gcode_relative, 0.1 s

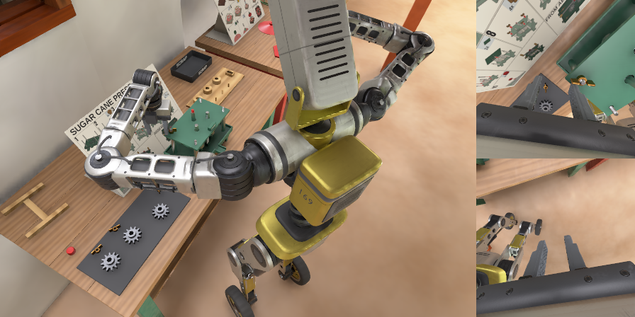R 331 -320 308, 1 0 -100, 43 -90 0, 30. L 454 252 203, 0 -1 -100, -53 -85 0, 46. Base. Camera -267 455 975, 49 -38 -79, -56 -83 5

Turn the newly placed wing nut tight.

T2 G91 G1 X7.5 Y-6.7 Z0.1 A0.0 B0.0 C0.0 S45.7
